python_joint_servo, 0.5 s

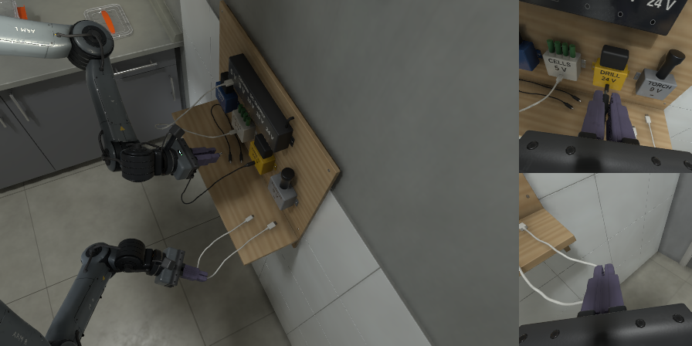R joints 2 27 -66 91 84 -42 -152, 410 -282 11, 73 -50 -47, -56 -83 0, 2. L joints 68 7 -114 96 60 -93 -125, 542 -52 237, 89 6 -44, 6 -100 0, 10. Torso joints 586. Base. Camera 341 -545 1055, 31 41 -86, 89 -45 10
right.servo_j([0.034, 0.472, -1.150, 1.583, 1.459, -0.733, -2.655])
right.gripper.move(0.002)
left.servo_j([1.181, 0.117, -1.991, 1.676, 1.047, -1.616, -2.174])
left.gripper.move(0.010)
torso.move(0.586)
base.move(0.000, 0.000, 0.000)

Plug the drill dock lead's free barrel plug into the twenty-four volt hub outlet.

right.gripper.move(0.000)
left.servo_j([1.009, 0.063, -1.518, 1.555, 0.781, -1.450, -2.401])
left.gripper.move(0.000)
